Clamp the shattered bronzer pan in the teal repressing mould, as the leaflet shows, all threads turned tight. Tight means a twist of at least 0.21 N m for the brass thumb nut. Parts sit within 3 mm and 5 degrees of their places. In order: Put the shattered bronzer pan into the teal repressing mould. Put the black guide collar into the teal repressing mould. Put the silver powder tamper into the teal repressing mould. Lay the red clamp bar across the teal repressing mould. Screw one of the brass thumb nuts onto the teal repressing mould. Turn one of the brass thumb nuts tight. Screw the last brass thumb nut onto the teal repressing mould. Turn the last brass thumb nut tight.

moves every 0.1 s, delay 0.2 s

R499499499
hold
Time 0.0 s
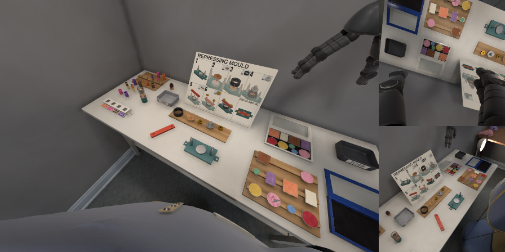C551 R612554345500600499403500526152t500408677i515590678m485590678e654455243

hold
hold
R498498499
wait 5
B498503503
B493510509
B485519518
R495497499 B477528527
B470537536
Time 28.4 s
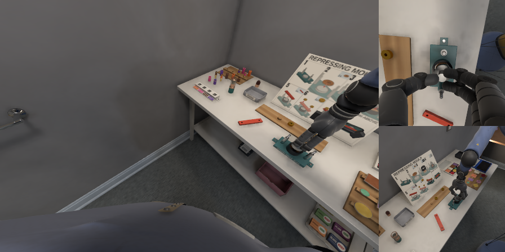C551 R620619321500600500421500439007t500483659i515511661m485512661e680491241

R500502500
R500504500
R499504500
R499504500
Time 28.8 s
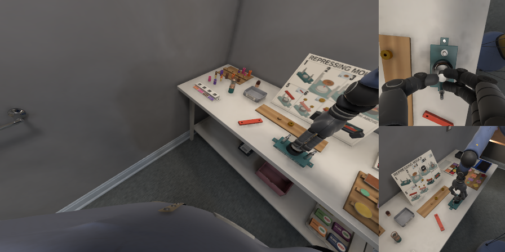C551 R620620321500600500421500439007t500483659i515511661m485512661e681491241

R499504500
R499504499
R499504499
R499504499t500506497m500494497
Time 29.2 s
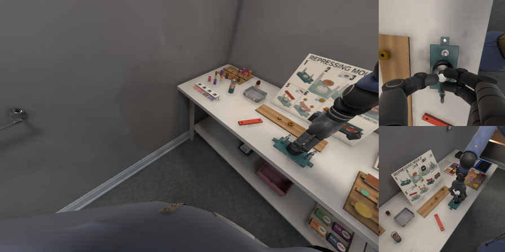C551 R620622322500600500421500439007t500483659i515511661m485512661e681492242

R499504500t500507496i500494497
R499498499m500493496
hold
hold
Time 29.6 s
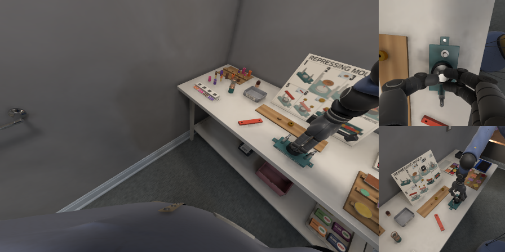C551 R620624321500600500421500439007t500483658i515512661m485512661e681493243

R499498500
hold
hold
Rt500505497i500495497m500495497
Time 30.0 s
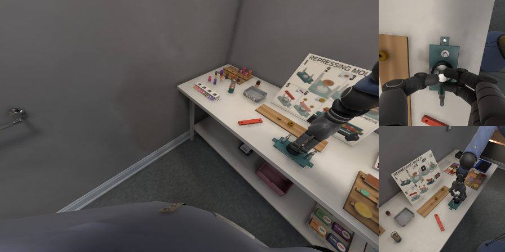C551 R620623321500600500421500439007t500483659i515512661m485512661e681492243

Rt500502499i500498499m500498499
Rt500499500i500501500m500501500
R498497500t500498500i500502500m500502500
R497488501500499500500t500496500i500504500m500504500
R495477504500497500500t500495500i500505500m500505500
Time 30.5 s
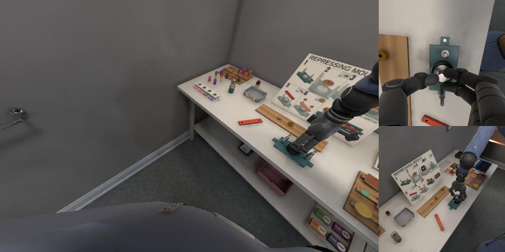C551 R620623321500600500421500439007t500483659i515512661m485512661e681492243

R486474515500489499500t500488501i500514499m500513499
R477477528500481499500t500490500i500514499m500514499
R470487538500476500500m500511499e478480542
R467494541500473500500e477486547
